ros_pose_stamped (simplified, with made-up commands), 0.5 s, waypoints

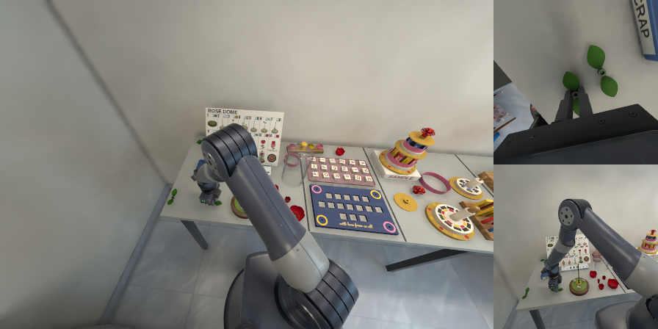R 396 366 14, -1 0 -100, 98 -20 -1, 13. Base. Head 6 50. Camera 17 163 779, 63 6 -77, 10 -100 0
pose: {position: {x: 0.3962, y: 0.3658, z: 0.0138}, orientation: {x: -0.774, y: -0.633, z: 0.001, w: 0.003}}
gripper: {position: 0.0126}
base: {forward: 0.0000, left: 0.0000, turn_left: 0.000}
head: {pan: 0.099, tilt: 0.878}

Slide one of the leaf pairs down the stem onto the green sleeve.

pose: {position: {x: 0.4024, y: 0.3530, z: 0.0815}, orientation: {x: -0.772, y: -0.635, z: 0.001, w: 0.002}}
gripper: {position: 0.0114}
